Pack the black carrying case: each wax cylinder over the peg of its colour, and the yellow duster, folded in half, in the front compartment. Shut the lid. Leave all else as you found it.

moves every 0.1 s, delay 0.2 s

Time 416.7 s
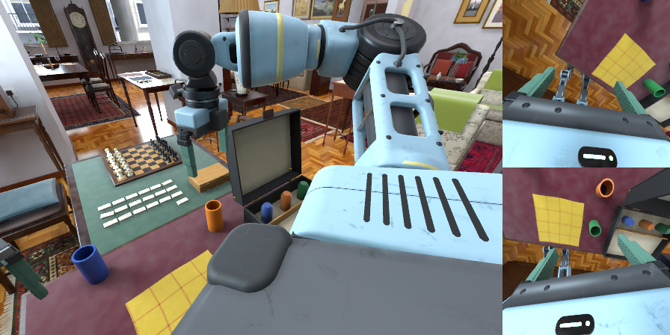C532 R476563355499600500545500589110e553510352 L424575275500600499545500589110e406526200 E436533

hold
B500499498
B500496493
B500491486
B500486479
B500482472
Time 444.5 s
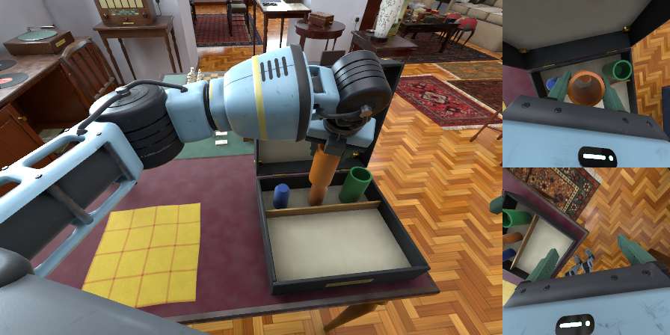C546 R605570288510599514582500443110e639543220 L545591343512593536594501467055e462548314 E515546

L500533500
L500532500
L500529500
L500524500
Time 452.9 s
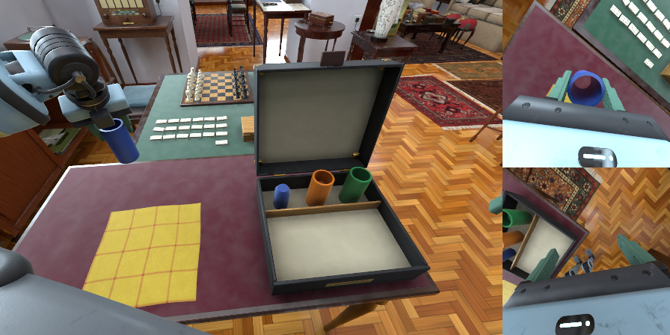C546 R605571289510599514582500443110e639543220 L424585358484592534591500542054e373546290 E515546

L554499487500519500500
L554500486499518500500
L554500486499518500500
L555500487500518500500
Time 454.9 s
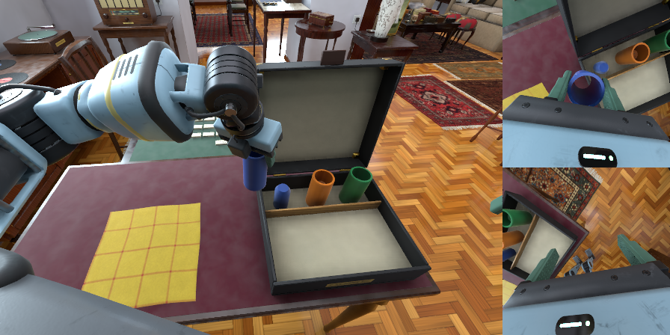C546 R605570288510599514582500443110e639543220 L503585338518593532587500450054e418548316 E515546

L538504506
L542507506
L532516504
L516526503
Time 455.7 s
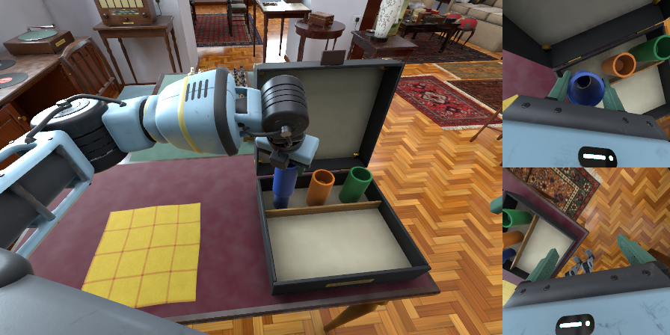C546 R605570288510599514582500443110e639543220 L522601341518593532587500450054e435554318 E515546

L500529499
L500523500
L500513500
L500504500
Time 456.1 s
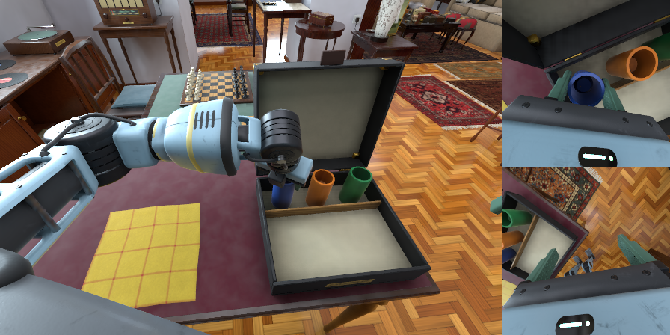C546 R605570288510599514582500443110e639543220 L522612341518593532587500450054e435561317 E515546

hold
hold
L500501500500500500522
hold
hold
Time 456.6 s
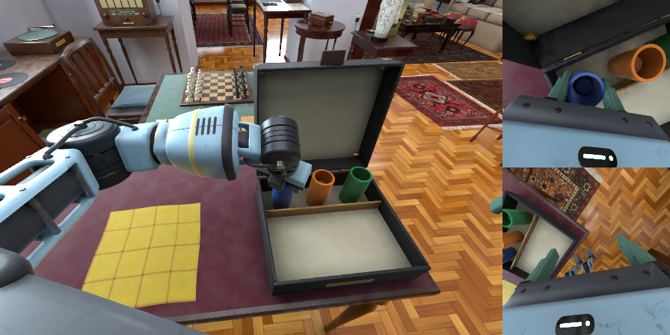C546 R605570288510599514582500443110e639543220 L522613341518593533587500450055e435561317 E515546

hold
L498493498
L496482494
L492469489500499500474
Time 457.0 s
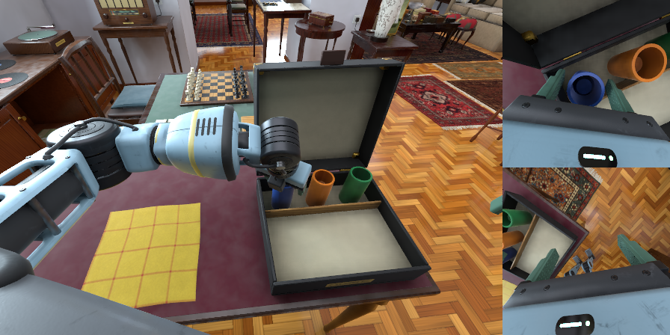C546 R605570288510599514582500443110e639543220 L522613340518593533587500450076e435561317 E515546

L487460485499497499500
L479463486498493498500
L470476490496487497500
R493502501500501501460 L464488494494483497500
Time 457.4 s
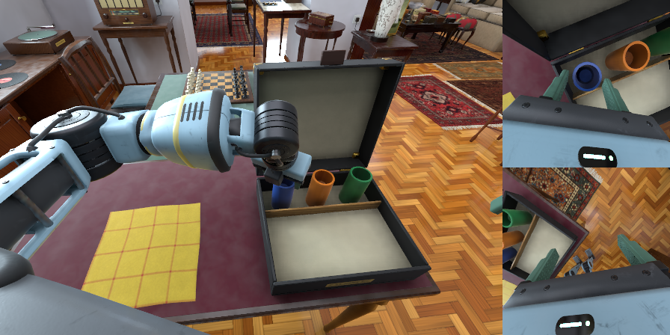C546 R605570288510599514582500443110e639543220 L518599336519593533588499453050e429554318 E515546

R482505502499503502460 L463494497493482497500
R470508504498505503460 L463496497493482496500
R458510506497507505460 L464496497494483496500
R451512507497508506473 L464496497494483497500
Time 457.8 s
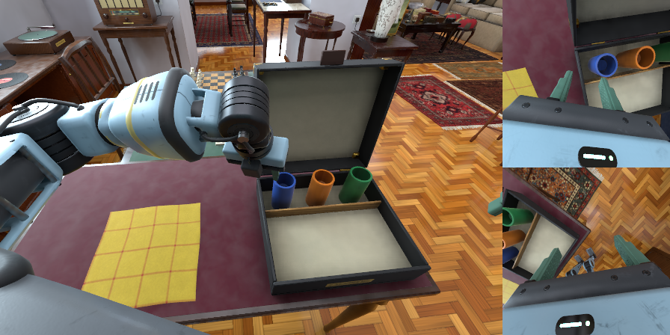C546 R598572289508599512580501439077e638544225 L501593333515595529597490480050e416554316 E515546

R448513507496508506500 L465496497494482497500
R448513507496508506500e483504537 L465496497494482496500
R447513507497509507500e481504535 L464496497494482496500
R448512507497509507500e479506534 L464496497494483496500
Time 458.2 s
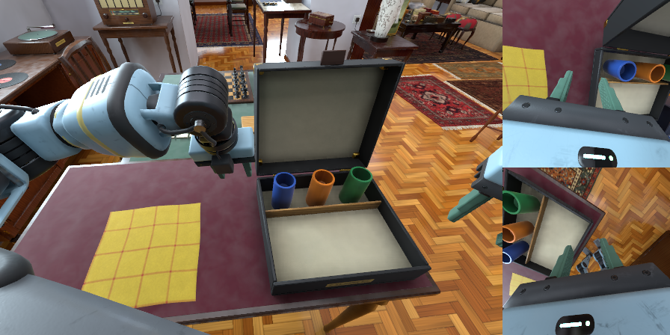C546 R579577292501600507573504431050e632546241 L487591332514596525599485504050e402554311 E515546

R448513507496508507500 L465496497494483497500
R448513507496508506500 L465496497494482497500
R448513507497509506500 L466497496494482496500
R447513507497509507500 L466499494494483496500
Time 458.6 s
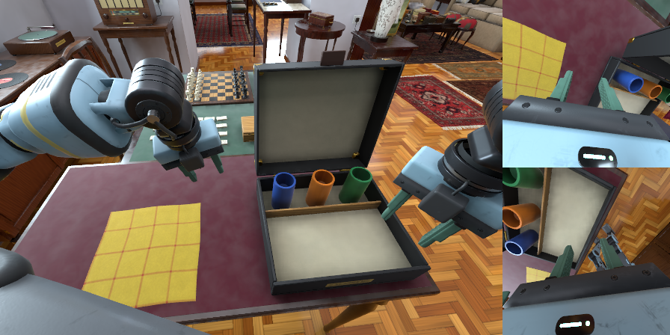C546 R556582295492600502563506422050e621550256 L472590331513597520593481531050e389553304 E515546

R448513507497509507500 L467501493494483496500
R448512507497508506500e469509525 L467502492494482496500
R448512508497508506500e468508523 L468503491494482496500
R447512508497509507500e467510521 L468504490494483497500
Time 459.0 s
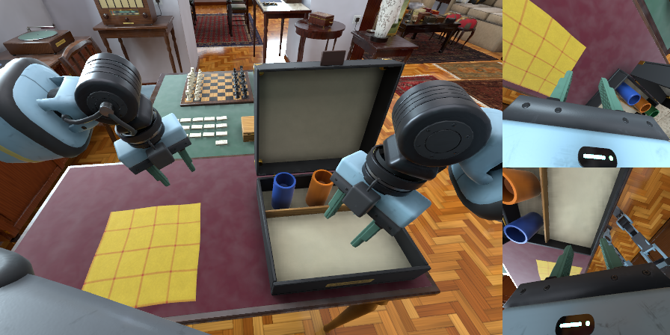C546 R531589298482598498550507413050e608555268 L455590328515598514578480559050e377552294 E515546

R447513507497509507500 L468506489494483497500
R448513507497509506500 L469507488494483496500
R448512508497508506500 L470508486494482496500
R448512508497508507500 L471510485494482496500
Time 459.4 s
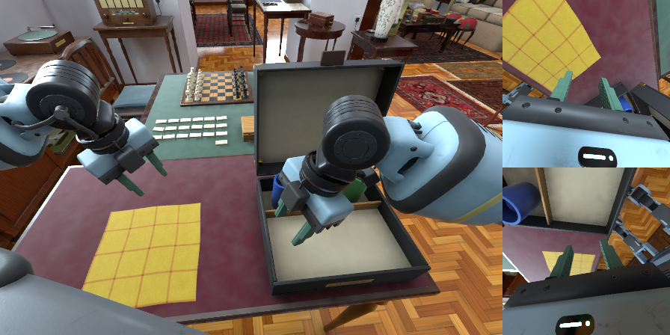C546 R511593301473596496539507408050e593560277 L443591323516598510561482577050e366549280 E515546

R448512508497509507500 L471512484494483496500
R448512508497509507500e463510508 L471512484494483496500
R448512508497509507500e462509506 L471512484494482496500
R449512508497509506500e462509504 L471512484494482496500
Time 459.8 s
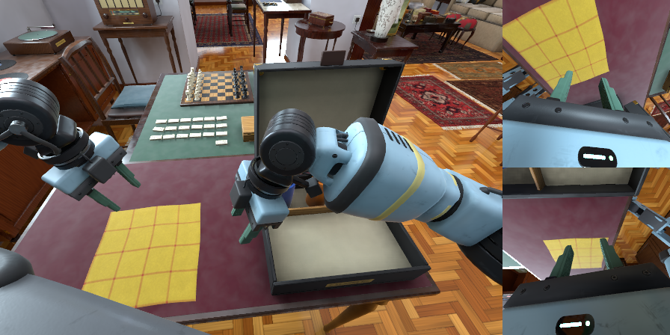C546 R488598305464593494526504403050e576565281 L431596317520598506538486592050e357544265 E515546

R451512508498508506500e463510502 L471512484494483496500
R458510507498507506500e467508501 L472512484494483496500
R469507506499505504500 L473511485495483497500
R482504504499503503500 L477510487495486497500e497491473
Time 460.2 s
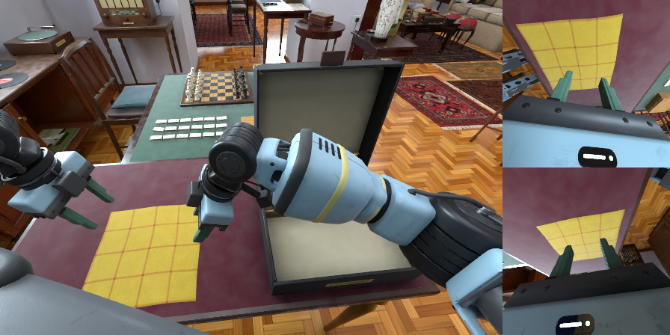C546 R464604308454589495512500401050e560568282 L417602309525597503508494600050e354537249 E515546

R493502502 L482508490496490498500
L489504494498493499500
hold
hold
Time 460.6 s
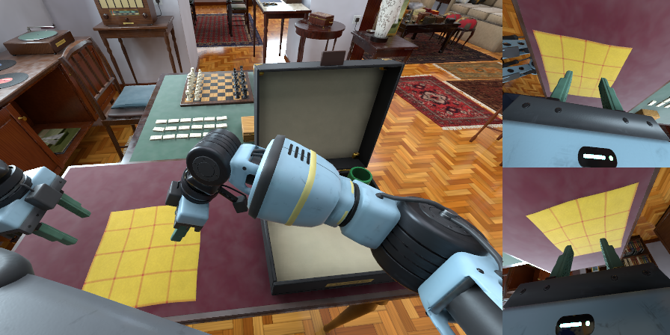C546 R459605309452587495510499400050e556570282 L409605305527596502492500600050e353534240 E515546

L500501501
R500500500
R500506500 L500507500
R501516501 L501518499
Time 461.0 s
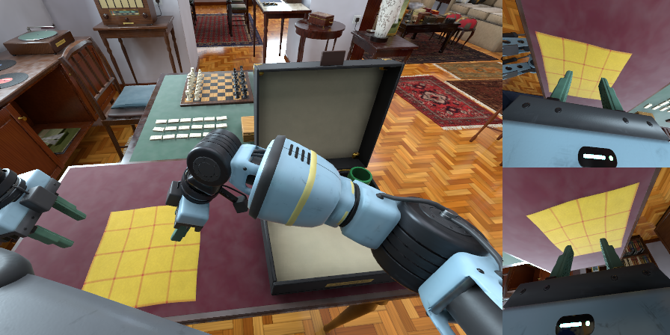C546 R460605309451587495510500400050e556570282 L408605305527596503490500600050e353534240 E515546

R501528502 L502530499500499500500
R502536503500499500500 L503538500
R502537503 L503540500500499500500
R502536503501499500500 L503538499
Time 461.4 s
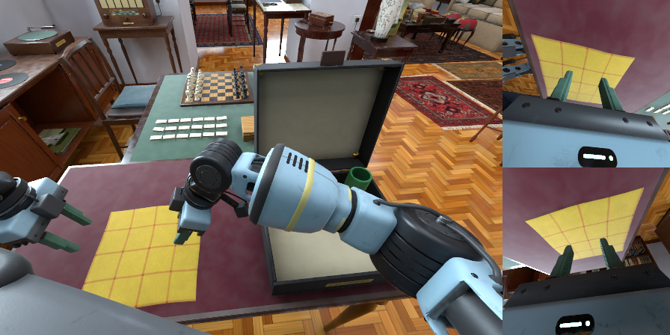C546 R460616310451587495510500401050e556575280 L409617304527596503490500599050e353535244 E515546

R500531502501499500500 L501532499500499500500
R500524501e497507497 L500524500
R500515500 L500515500
hold
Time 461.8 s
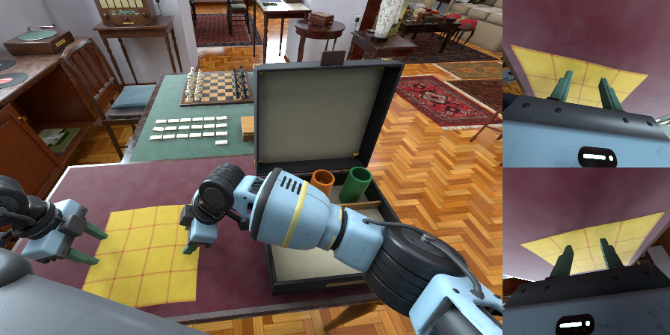C546 R460629311451587495511500401050e555581278 L410631304527596503488500599050e354539250 E515546

hold
L500504500
R501506500500500499500
R501505500500500499490 L500503500500500500490
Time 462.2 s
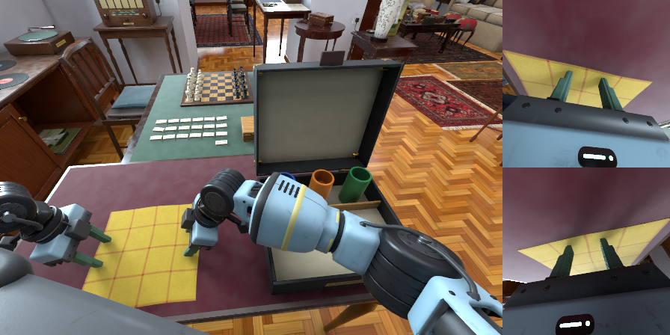C546 R460629311451587495511500401050e555581278 L410632304527596503488500599050e354539251 E515546

R501503500500500499490 L500502500500500500490
R501501500500500499490 L500501501501500500490
R500501501500500499490 L500501501501500500490
R500501501500500499490 L500501501501500500490
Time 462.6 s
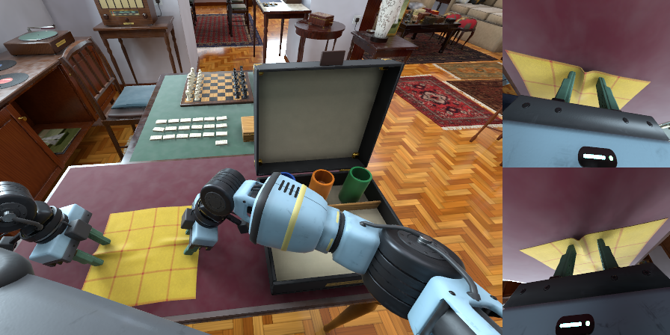C546 R460629311451587494512500401032e555581278 L410632304527596503488500599031e354539251 E515546

R500501500500500500490 L500501500500500500490
R500501500500500500490 L500501500500500500490
R500501501500500500490 L500501501500500500490
R500501501500500499490 L500501501500500500492
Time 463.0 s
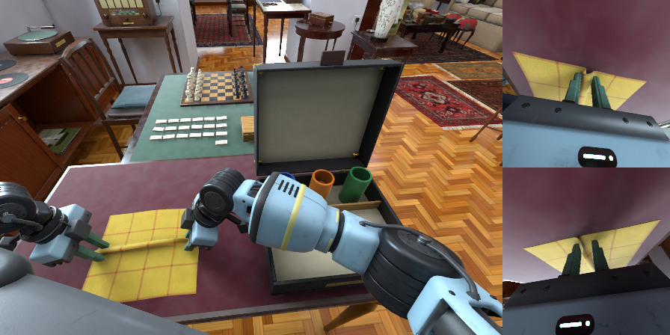C546 R460629311451587494512500401013e555581278 L410632304527596503488500599012e354539250 E515546

R501501500500500499494 L500501500500500500494
R501501500500500500495 L500501500500500500495
L500501500500500500495
R500500500 L500500500500500500495
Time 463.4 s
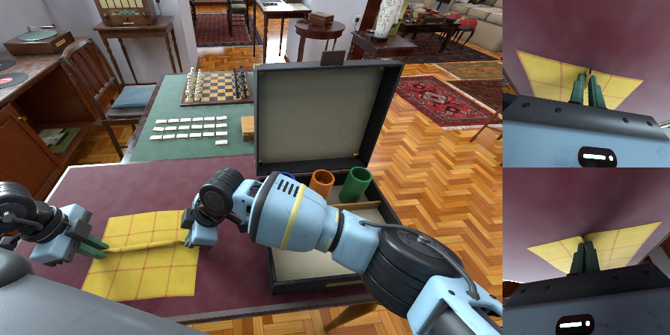C546 R460629311452587494512500401002e555581278 L410632304527596503488500599009e354539250 E515546

R500489500 L500490500
R500475500 L500476500
R500460500 L500460499e498492481
R500451500 L499450499
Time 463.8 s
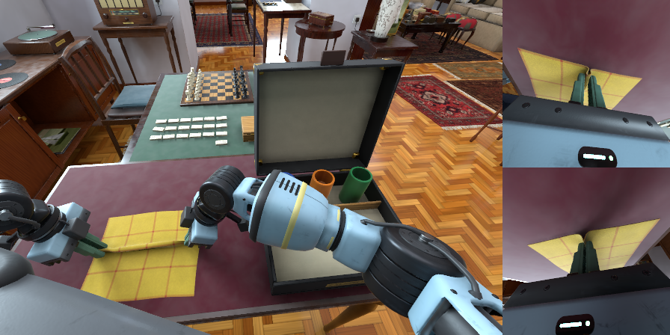C546 R460624311452587494512500401002e555579279 L410627304527596503488500599009e354537248 E515546

R500445500e501471510 L499445499
R500444501e500468510 L500444499
R503445502500501500500 L504445500
R509447501 L509447500
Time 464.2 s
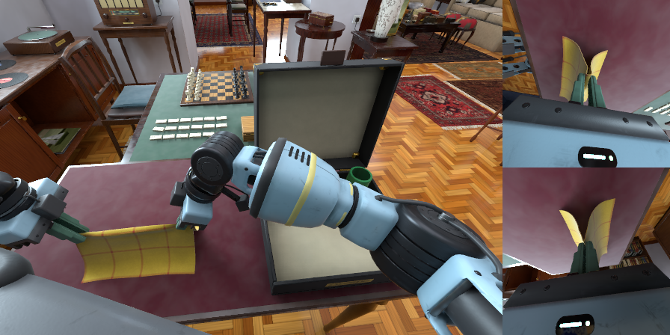C546 R460601311452587495512500401002e556567283 L410604304527596504488500599009e353534240 E515546

R522452503 L522453502
R536463504 L536463504
R547479505 L548478506500501500500
R553491506e544499494 L554490507
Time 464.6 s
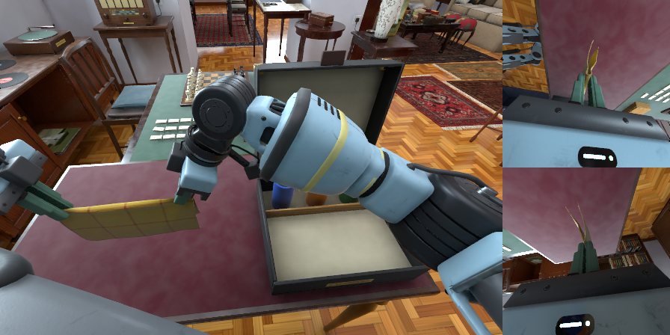C546 R470581312452587495511501401002e563558285 L419584305527596503488500599009e353535245 E515546

R555498505499500500500e545502491 L556497507
R555500505 L556500507
R556502505 L556501507e533520564
R556501505 L556501507
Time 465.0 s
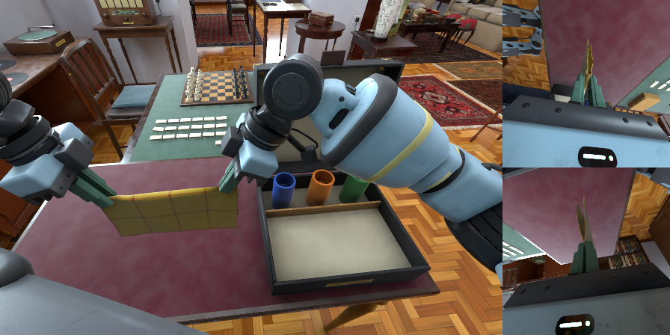C546 R493579314451587495511500401002e582559281 L442582308527596503489500599009e361546272 E515546

R556501505 L556500507500501499500
R556502505 L556501506
R556501505499501499500 L556501506
R555501505 L556501506
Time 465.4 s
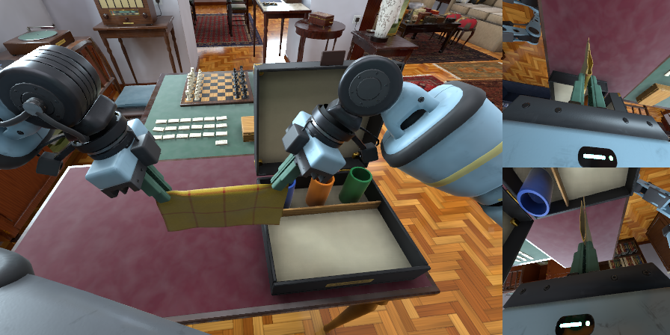C546 R517579316451587495511501401002e599561273 L467582311527596502490500599009e379552296 E515546

R555501506 L556501507
R556502506500500500500 L556501507e554500528
R556501505 L556500507
R555501505e522495480 L555500506
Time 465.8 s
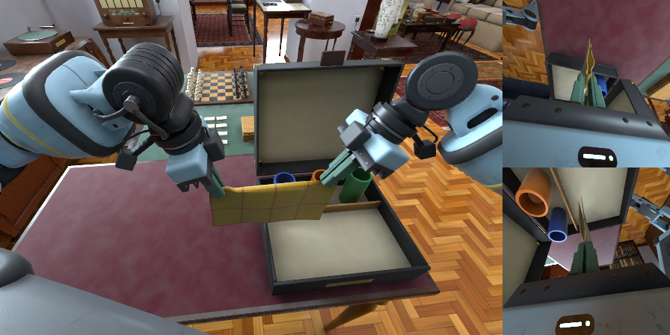C546 R545580319452587495510500400002e611561264 L494583314527596502490500599009e403555311 E515546

R554501505e519493482 L553500506
R551501505 L551501506500501499500
R541501504 L541501505
R530501503 L529501504
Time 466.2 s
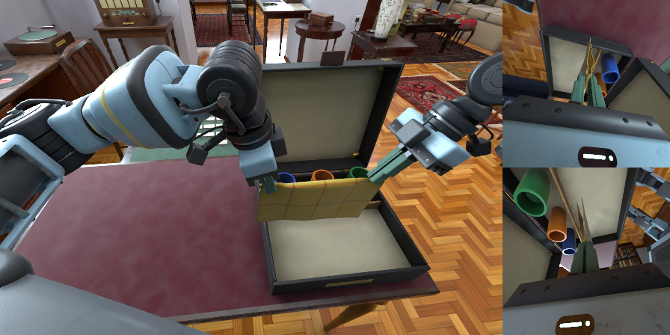C546 R567580321451587495510500400002e619560257 L517583316527596502491500600009e426554318 E515546

R515500501 L515500503
R505500500
L500500501500500500500
R499500500500501500500
